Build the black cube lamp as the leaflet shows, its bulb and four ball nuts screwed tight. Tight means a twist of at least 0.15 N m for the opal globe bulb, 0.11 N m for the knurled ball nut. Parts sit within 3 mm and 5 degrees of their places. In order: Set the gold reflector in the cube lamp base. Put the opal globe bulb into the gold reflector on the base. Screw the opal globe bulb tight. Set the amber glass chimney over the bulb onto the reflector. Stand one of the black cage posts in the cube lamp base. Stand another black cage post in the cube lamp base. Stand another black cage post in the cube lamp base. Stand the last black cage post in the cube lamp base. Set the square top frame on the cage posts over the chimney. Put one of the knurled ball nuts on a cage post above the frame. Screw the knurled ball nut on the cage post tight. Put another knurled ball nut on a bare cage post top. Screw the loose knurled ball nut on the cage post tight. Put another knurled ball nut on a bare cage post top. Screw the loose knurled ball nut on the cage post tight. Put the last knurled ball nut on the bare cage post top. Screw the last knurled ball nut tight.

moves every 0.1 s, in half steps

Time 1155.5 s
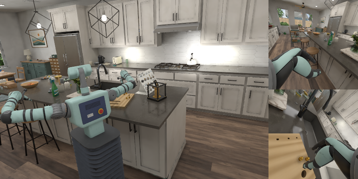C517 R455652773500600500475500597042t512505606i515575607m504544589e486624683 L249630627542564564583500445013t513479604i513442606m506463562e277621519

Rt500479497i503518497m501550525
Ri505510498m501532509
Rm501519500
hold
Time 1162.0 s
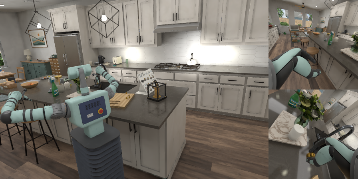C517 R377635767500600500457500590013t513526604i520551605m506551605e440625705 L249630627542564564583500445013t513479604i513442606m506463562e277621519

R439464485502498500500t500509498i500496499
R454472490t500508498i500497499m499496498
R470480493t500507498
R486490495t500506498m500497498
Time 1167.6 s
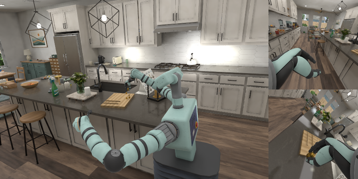C517 R479630666501600501429500571014t513526604i520552606m506552605e557622629 L412631497520564575597500475013t513479604i513442606m506463562e473621403

R515502515 B499456480
B498448476
B498442473
B498437470
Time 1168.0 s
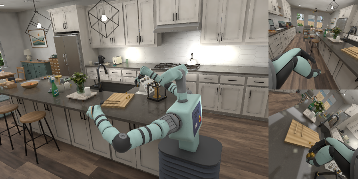C517 R506630695500600500435500576014t513526604i520552606m506552605e578622648 L425630531525564572594500467013t513479604i513442606m506463562e478621429

B498435469
B498435469
B498437470
B498440472
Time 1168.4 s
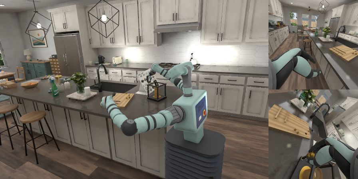C517 R539630724500600500442500582014t513526604i520552606m506552605e606622671 L443630569531564570591500459013t513479604i513442606m506463562e486621462

B498446475
B498454479
B499464483
B500475488
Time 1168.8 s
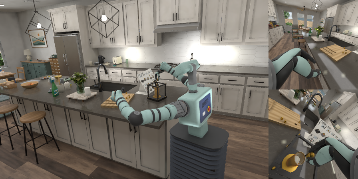C517 R562631742500600500447500585014t513526604i520552606m506552605e627622686 L458630593535565568588500453013t513479604i513442606m506463562e495621485

B500486493
hold
hold
hold
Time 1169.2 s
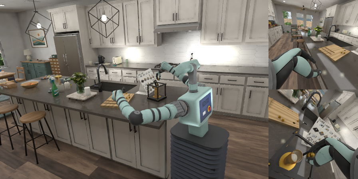C517 R564630743501600500448500585014t513526604i520552606m506552605e631622689 L458630595536564568588500453013t513479604i513442606m506463562e496621490

hold
hold
hold
hold
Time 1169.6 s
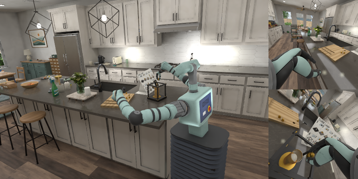C517 R564630744500600500448500585014t513526604i520552606m506552605e631622689 L459630596536564567588500453013t513479604i513442606m506463562e496621490

hold
hold
R499496486500496500500
R497498474500492500500
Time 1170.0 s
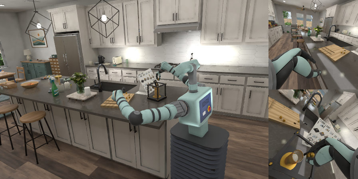C517 R563630742500600500446500584014t513526604i520552606m506552605e631622689 L459630595536564568588500453013t513479604i513442606m506463562e496621490

R494498462500486500500
R490498450500482500500
R487500437500478500500
R485502431498476500500
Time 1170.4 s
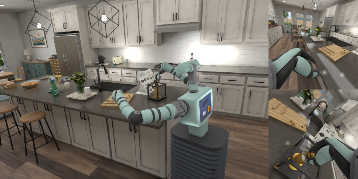C517 R561631730501600501435500576014t513526604i520552606m506552605e635624689 L459630595536564568588500453013t513479604i513442606m506463562e496621490

R485506437498478500500
R488510449498482500500
R495516470498488500500
R499520488
